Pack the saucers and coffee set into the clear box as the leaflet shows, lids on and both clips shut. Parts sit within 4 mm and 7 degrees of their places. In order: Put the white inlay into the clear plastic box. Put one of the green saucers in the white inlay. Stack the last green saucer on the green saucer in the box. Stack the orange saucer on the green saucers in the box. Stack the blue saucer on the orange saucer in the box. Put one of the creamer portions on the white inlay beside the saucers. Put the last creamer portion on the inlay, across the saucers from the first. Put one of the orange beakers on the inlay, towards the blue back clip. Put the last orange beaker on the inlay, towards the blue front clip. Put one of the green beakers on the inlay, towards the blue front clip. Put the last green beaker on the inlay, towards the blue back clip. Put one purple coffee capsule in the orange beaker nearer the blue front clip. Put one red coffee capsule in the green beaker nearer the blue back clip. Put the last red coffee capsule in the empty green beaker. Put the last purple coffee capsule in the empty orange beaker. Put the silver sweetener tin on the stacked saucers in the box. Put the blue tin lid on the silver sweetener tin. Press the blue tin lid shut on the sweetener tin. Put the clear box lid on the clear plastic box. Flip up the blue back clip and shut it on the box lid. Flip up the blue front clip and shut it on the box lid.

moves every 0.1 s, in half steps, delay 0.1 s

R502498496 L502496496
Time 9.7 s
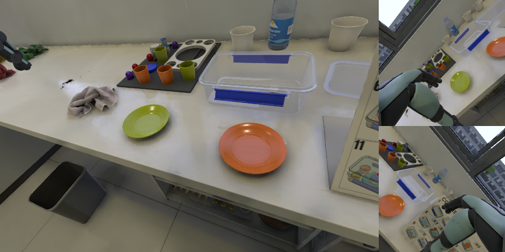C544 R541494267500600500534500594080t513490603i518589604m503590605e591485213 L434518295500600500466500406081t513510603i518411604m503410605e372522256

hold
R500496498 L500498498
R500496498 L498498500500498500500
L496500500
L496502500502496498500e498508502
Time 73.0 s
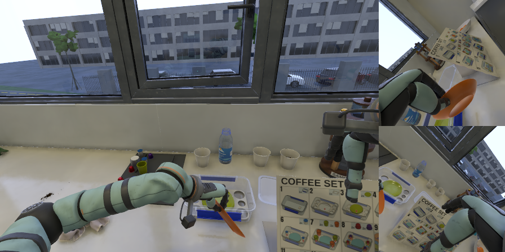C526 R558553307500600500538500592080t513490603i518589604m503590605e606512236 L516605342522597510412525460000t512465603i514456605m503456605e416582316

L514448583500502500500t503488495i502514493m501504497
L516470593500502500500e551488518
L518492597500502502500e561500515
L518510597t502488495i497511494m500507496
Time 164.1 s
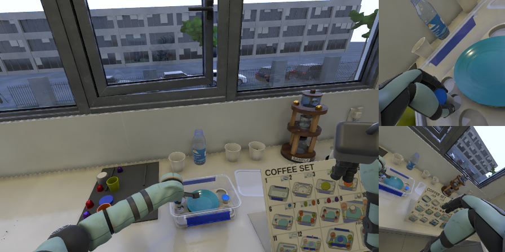C526 R545546287500600500538500593080t513490603i518589604m503590605e598497223 L481650380504600497514497401022t513479604i518445605m503443605e425601309

L500480498
L500490498i500502500
hold
hold
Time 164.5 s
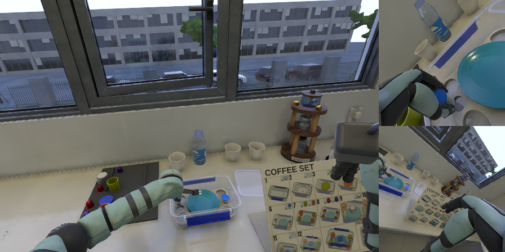C526 R545546287500600500538500593080t513490603i518589604m503590605e598497223 L481648381504600497514497401023t513479604i518444605m503442605e425601310

L506502496498500494500
L510506496497500488500
L508508496497500488500
L506508496498500492500
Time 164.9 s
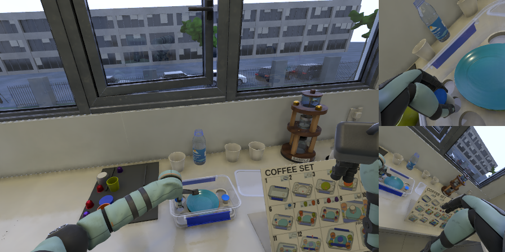C526 R545546287500600500538500593080t513490603i518589604m503590605e598497223 L482649380510599496513494401023t513479604i518444605m503442605e424602309

L504510496498500496500e504498502
L502512496
L500506498
hold
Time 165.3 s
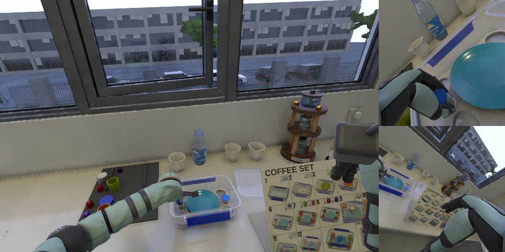C526 R545546287500600500538500593080t513490603i518589604m503590605e598497223 L483652380512599495513493401023t513479604i518444605m503442605e425602309

L500496498
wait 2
L500500498
L500506498
L500508496
L500506496
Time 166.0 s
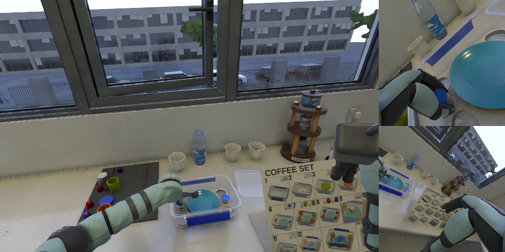C526 R545546287500600500538500593080t513490603i518589604m503590605e598497223 L483654380512599495513493401023t513479604i518444605m503442605e425602309

L500502498
hold
hold
Lt499496499m501503499
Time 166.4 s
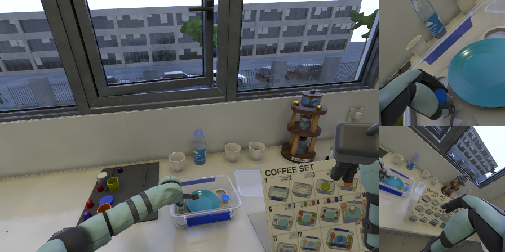C526 R545546287500600500538500593080t513490603i518589604m503590605e598497223 L483655380512599495513493401023t513479604i518444605m503442605e425603309

Lt500499500i500501500m500501500
Lt500501500i500499500m500499500
Lt500501500i500498500
Lt500502500i500497500m500498500
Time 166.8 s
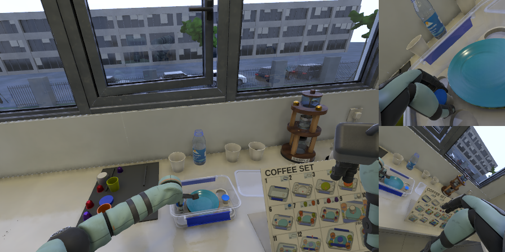C526 R545546287500600500538500593080t513490603i518589604m503590605e598497223 L483655380512599495513493401025t513480605i518444605m503441605e425603309

Lt500502500i500497500m500497500
Lt500505500i500493500m500494500
Lt500506500i500492500m500492500
Li500494500m500493500
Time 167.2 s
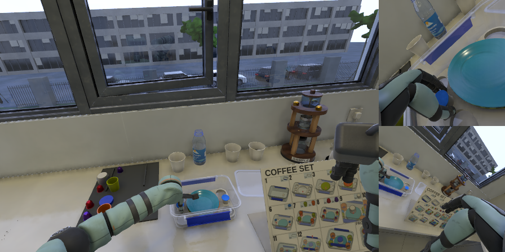C526 R545546287500600500538500593080t513490603i518589604m503590605e598497223 L483655380512599495513493401035t512485605i518437605m503436605e425603309

Lm501494500
L500498498
hold
L500494498
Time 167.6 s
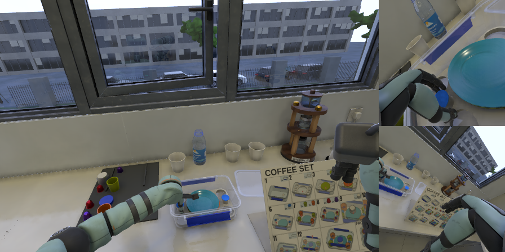C526 R545546287500600500538500593080t513490603i518589604m503590605e598497223 L483655380512599495513493401042t512487605i518434605m504431605e425603309

L500470498m500502500
L500442498m500503500
L498416496
L494400496
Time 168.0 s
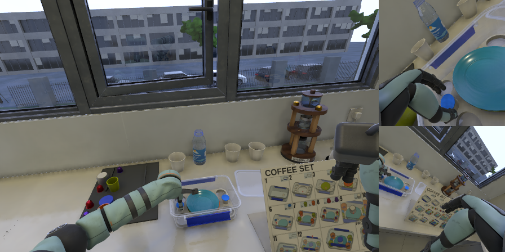C526 R545546287500600500538500593080t513490603i518589604m503590605e598497223 L483644380512599495513493401041t512487605i518434605m504433605e423600310

L474402495502498502500
L450412492506498504500
L428432491506498506500e438464495
L411452490506498506500
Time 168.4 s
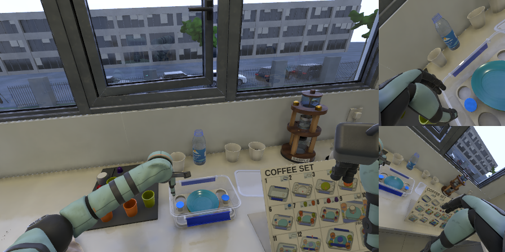C526 R545546287500600500538500593080t513490603i518589604m503590605e598497223 L472625378509600499515497401041t512487605i518434605m504433605e413592310

L401472488506498508500
L397490487506498508500
L401510488506498506500
L407530488508498506500
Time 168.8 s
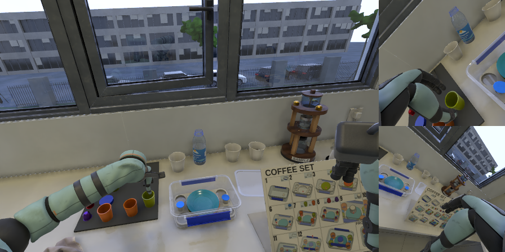C526 R545546287500600500538500593080t513490603i518589604m503590605e598497223 L451624376505600504516503401041t512487605i518434605m504433605e396586301

L415548490508496508500
L428560491506496508500
L446556492506498506500
L466542494504500504500
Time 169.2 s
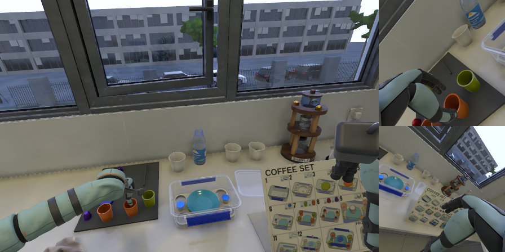C526 R545546288500600500538500593080t513490603i518589604m503590605e598497223 L435636374500600509518509402041t512487605i518434605m504433605e388587292

L484522495
L496506496502498502500
hold
L502496498500500500500
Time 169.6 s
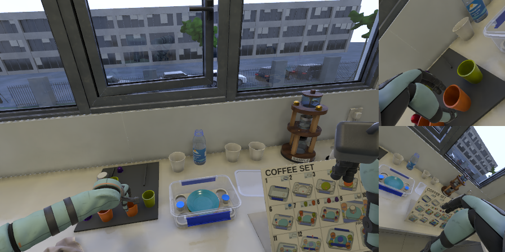C526 R545546288500600500538500593080t513490603i518589604m503590605e598497223 L432639373498599510518511402041t512487605i518434605m504433605e387589290

hold
hold
Lt500497500i500503500m500502500
Lt500495500i500505500m500508500
Li500505500m500510500
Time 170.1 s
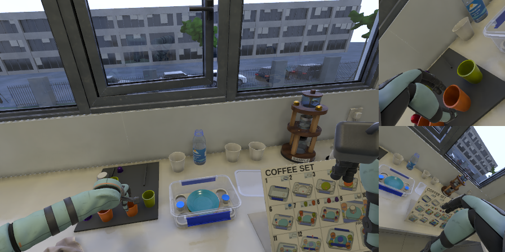C526 R545546288500600500538500593080t513490603i518589604m503590605e598497223 L432639373499599510518510402037t512485605i518436605m504436605e387589290

Lt500495500i500505500m500505500
Lt500496500i500505500m500504500
Lt500496500
Lt500497499
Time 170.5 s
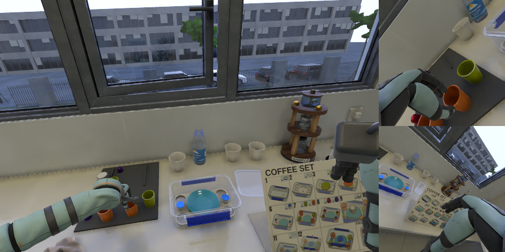C526 R545546288500600500538500593080t513490603i518589604m503590605e598497223 L432639373499599510518510402025t513480605i518442605m504443605e387589290

Lt501492498i500505498m500503499
Lt500498500i500502500m499500500
Lt500495499i500504499m500501499
L502498498t499503501i500498501m500499501
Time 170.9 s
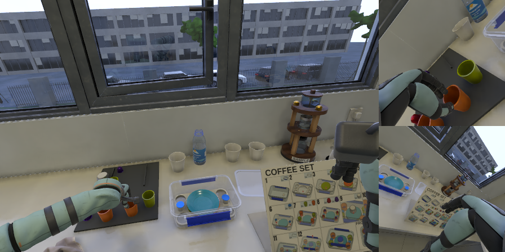C526 R545546288500600500538500593080t513490603i518589604m503590605e598497223 L432639373499599510518510402018t513476604i518446605m503444605e387589290

L502514496
L502532496500500502500t500503501m500499501
L502534498
L500528498
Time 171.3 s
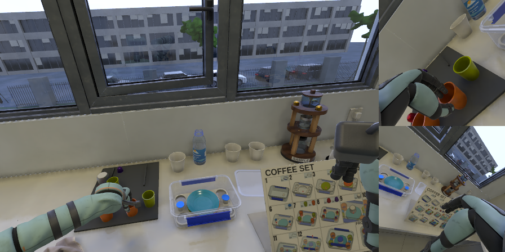C526 R545546288500600500538500593080t513490603i518589604m503590605e598497223 L433645373498599510518510402022t513478605i518444605m504444605e389592290

L500516496
L500502498500500500500
hold
hold
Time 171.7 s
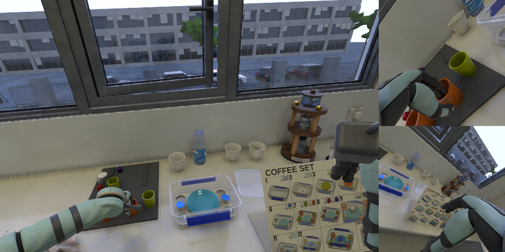C526 R545546288500600500538500593080t513490603i518589604m503590605e598497223 L432648373498600510518510402022t513478605i518444605m504444605e389593290

Lt500496500i500503500m500503500
Lt500494500i500505500m500505500
Lt500494500i500505500m500506500
Lt500495500i500506500m500506500
Lt500495500i500506500m500506500
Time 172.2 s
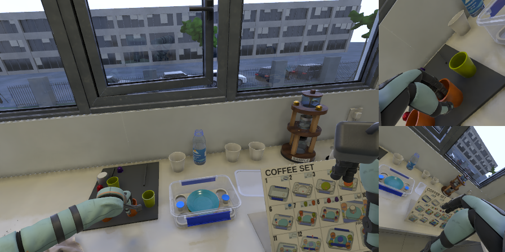C526 R545546288500600500538500593080t513490603i518589604m503590605e598497223 L432648373498600510518510402011t513473605i518449606m504449606e389593290

Lt500495500i500506500m500506500
Lt500495500i500506500m500506500
Lt500494500i500505500m500501500
Lt500496498i500503498m500501498
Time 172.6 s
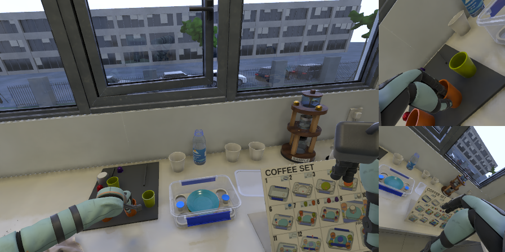C526 R545546288500600500538500593080t513490603i518589604m503590605e598497223 L432648373498600510518510402002t513469605i518454606m504455606e389593290

Lt501491496i499506497m500503498
Lt501486494i499509496m500506497
hold
L502492496i499509496
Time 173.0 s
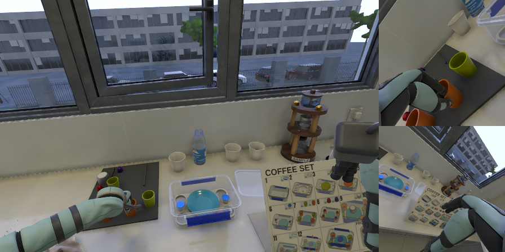C526 R545546288500600500538500593080t513490603i518589604m503590605e598497223 L432648373498600510518510402000t513467604i518455606m503455605e389593290

L504470496
L508444496500498500500
L524424489502492500500e501474516
L539412482504486500500e511480524
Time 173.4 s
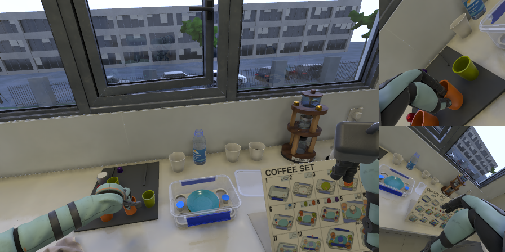C526 R545546288500600500538500593080t513490603i518589604m503590605e598497223 L434640373498599510519510402000t513467604i517456605m503455605e388589291

L553410478506482500500e523494529
L561418475506480500500e538504536
L575436471506480500500
L585454468504480502500
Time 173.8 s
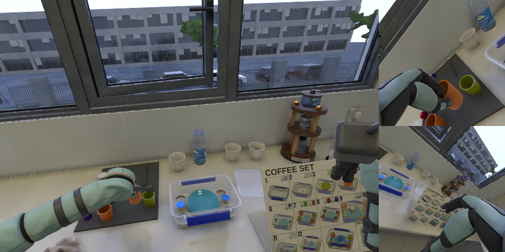C526 R545546288500600500538500593080t513490603i518589604m503590605e598497223 L446622369496599514533514407000t513467604i517456605m503455605e395590299

L593474482504480502500
L598490502506480500500
L591498528506480500500
L580504553506482502500
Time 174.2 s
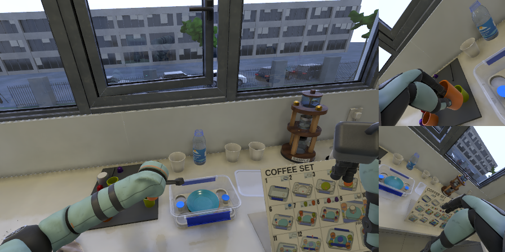C526 R545546288500600500538500593080t513490603i518589604m503590605e598497223 L466618368494598517547518413000t513467604i517456605m503455605e418598309

L571514565506482502500
L565520563508482500500e593478530
L550520552506486500500
L534516537506490500500
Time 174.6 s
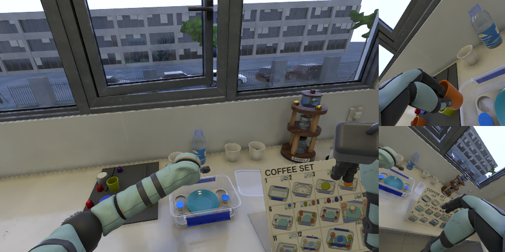C526 R545546287500600500538500593080t513490603i518589604m503590605e598497223 L481622382490598519558521421000t513467604i517456605m503455605e438594316

L517508517
hold
hold
L496498498
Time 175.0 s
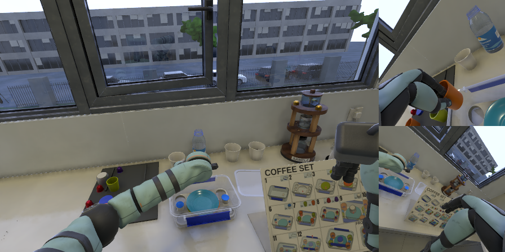C526 R545546287500600500538500593080t513490603i518589604m503590605e598497223 L484624386489597521560523424000t513467604i517456605m503455605e441594317

R500498498
L498500500
L496500500
hold
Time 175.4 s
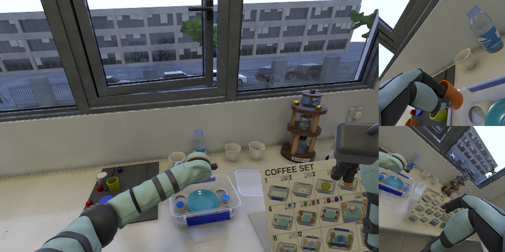C526 R545546287500600500538500593080t513490603i518589604m503590605e598497223 L484625387490597521560523424000t513467604i517456605m503455605e441594317

hold
hold
L506512500494498504500
L512534501488496507500
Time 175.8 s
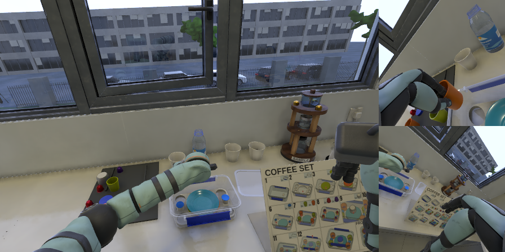C526 R545546287500600500538500593080t513490603i518589604m503590605e598497223 L484625387489597520560523424000t513467604i517456605m503455605e443594317

L510560500
L504578498
L498568498500500500500
L498550496
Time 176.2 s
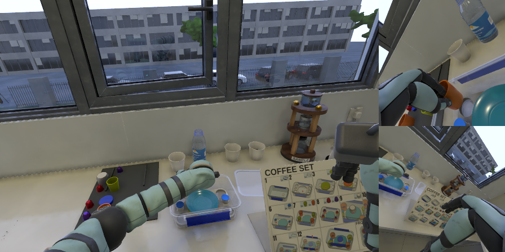C526 R545546287500600500538500593080t513490603i518589604m503590605e598497223 L485640387486598515561520424000t513467604i517456605m503455605e447597315

L500538496e510502498
L498528498
L498514498
hold
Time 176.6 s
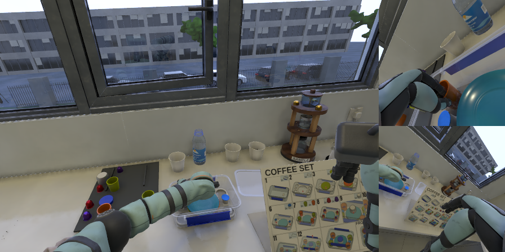C526 R545546287500600500538500593080t513490603i518589604m503590605e598497223 L485648387486598515561520424000t513467604i517456605m503455605e449598314

hold
hold
hold
hold
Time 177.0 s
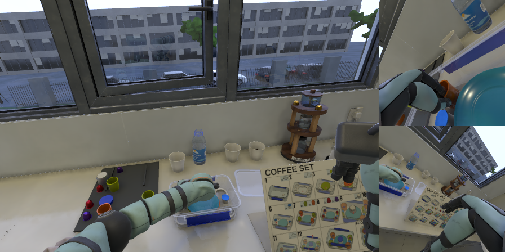C526 R545546287500600500538500593080t513490603i518589604m503590605e598497223 L485648387486598515561520424000t513467604i517456605m503455605e449598314

L500492496
hold
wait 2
Lt500493497i500504498m500502499
Lt501500500i500501500m500501500
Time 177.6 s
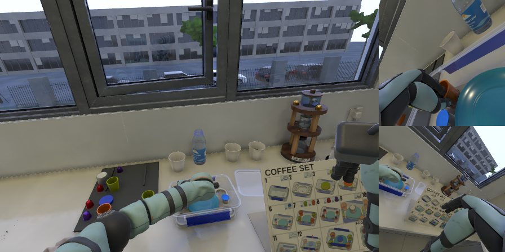C526 R545546287500600500538500593080t513490603i518589604m503590605e598497223 L485648387486598515561520424000t513467604i517455605m503455605e448598314

Lt500501500i500499500m500499500
Lt500502500i500499500m500498500
Lt500502500i500498500m500497500
Lt500502500i500497500m500497500
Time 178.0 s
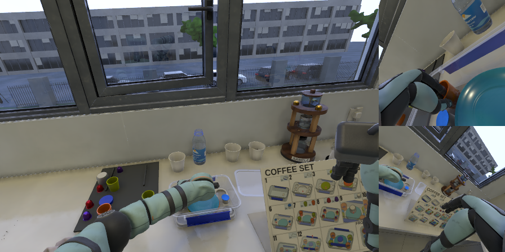C526 R545546287500600500538500593080t513490603i518589604m503590605e598497223 L486648387486598515561520424004t513470604i518454605m503453605e448598314

Lt500506500i500492500m500492500
hold
Lm500495500
hold
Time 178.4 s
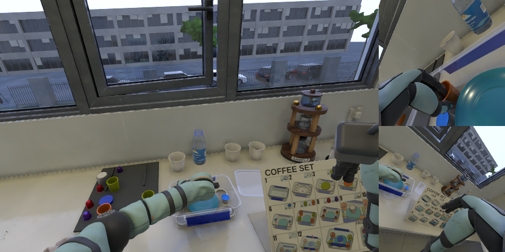C526 R545546287500600500538500593080t513490603i518589604m503590605e598497223 L486648387486598515561520424016t513475604i518446605m503446605e448598314

hold
hold
L500482498
L500458498
L486436495
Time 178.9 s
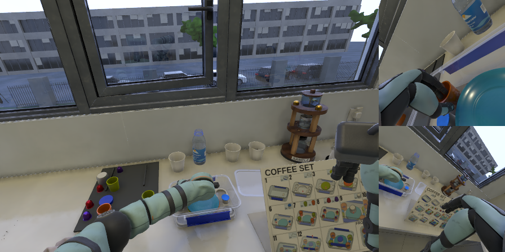C526 R545546287500600500538500593080t513490603i518589604m503590605e598497223 L486645387486598515561520424018t513476604i518445606m503445605e448597315

L466422491
L441430487498500498500
L417448484496498498500e420494498
L403462482496498498500e410492492
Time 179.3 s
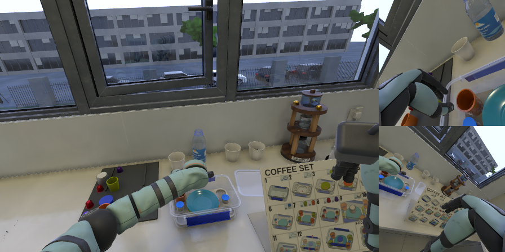C526 R545546287500600500538500593080t513490603i518589604m503590605e598497223 L476631385488598514561519423018t513476604i518445606m503445605e433596315

L399468480e407492484
L399476478496498498500e409492478
L397486479e411486474
L397498481496498498500
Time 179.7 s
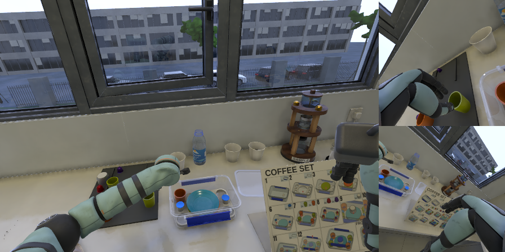C526 R545546287500600500538500593080t513490603i518589604m503590605e598497223 L455626380489599512562516424018t513476604i518445606m503445605e413594309

L399508480496498496500
L401518478
L403528480498498498500
L405534480496498498500
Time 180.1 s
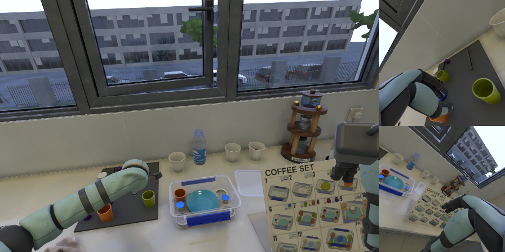C526 R545546287500600500538500593080t513490603i518589604m503590605e598497223 L433629375491599510563513424018t513476604i518445606m503445605e395590299

L407536480
L419532484498500498500
L437524487
L462514490
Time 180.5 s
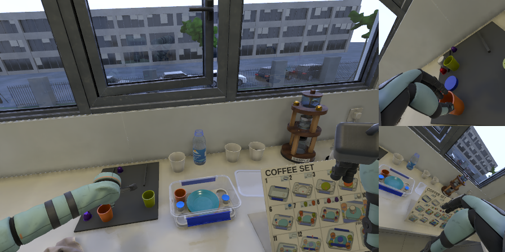C526 R545546288500600500538500593080t513490603i518589604m503590605e599497223 L414637371493599508564510424018t513476604i518445606m503445605e385585290

L486504495
L498496498500498500500
hold
hold
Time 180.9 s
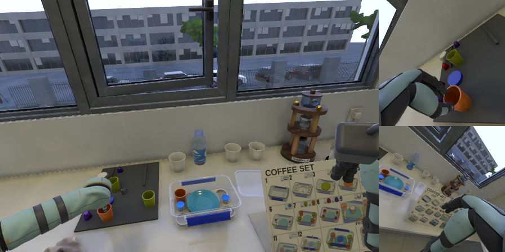C526 R545546288500600500538500593080t513490603i518589604m503590605e599497223 L411639370494599508565510424018t513476604i518445606m503445605e384585289

hold
hold
L502496498
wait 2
L502496496
hold
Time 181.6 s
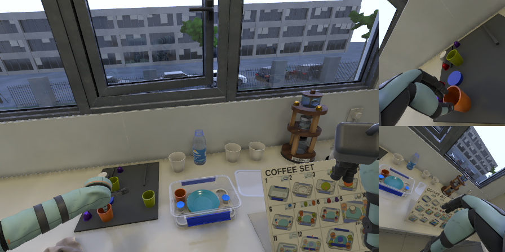C526 R545546288500600500538500593080t513490603i518589604m503590605e598497223 L411639370494599508565510424018t513476604i518445606m503445605e384585289

L500500498t500502500i500498500m500498500
L502516496
L502532494t500502500e508514504
L502536496
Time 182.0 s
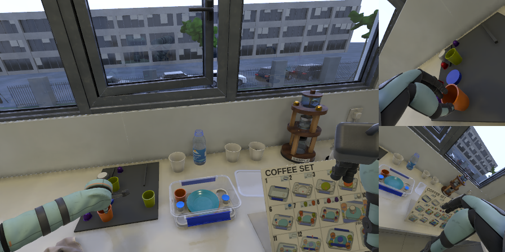C526 R545546288500600500538500593080t513490603i518589604m503590605e598497223 L411643369493599508565510424021t513477604i518444606m503444605e385586289

L502528498
L500514496
L500502496
hold
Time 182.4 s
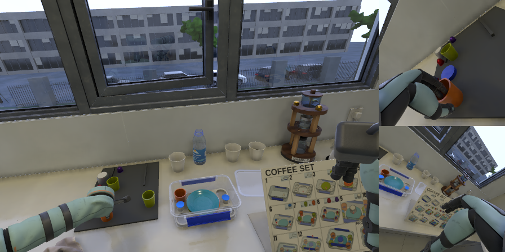C526 R545546288500600500538500593080t513490603i518589604m503590605e598497223 L411648369494599508565510424022t513478604i518443606m503443605e386589289

hold
Lt500497500i500504500m500503500
Lt500495500i500506500m500506500
Lt500495500i500506500
Lt500496500i500506500m500506500
Lt500496500i500506500m500506500
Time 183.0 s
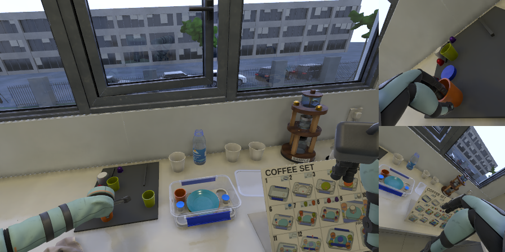C526 R545546288500600500538500593080t513490603i518589604m503590605e598497223 L411648369494599508565510424012t513473604i518449606m503449606e386589289

Lt500496500i500506500m500506500
Lt500496500i500507499m500506499
Lt500496500m500505499
L502492498t500499499i500502499m500501499
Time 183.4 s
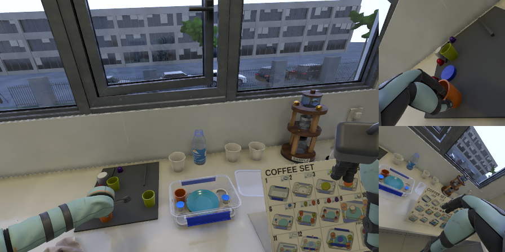C526 R545546288500600500538500593080t513490603i518589604m503590605e598497223 L411648369494599508565510424002t513470605i518456606m503455606e386589289

L508470498498502500500t501493497i500504498m501501499
L518448495500504500500t501488495i499507497m501503498
L542446488502516500500t501486495i499509497m500505498
L565456481502530500500t501488496
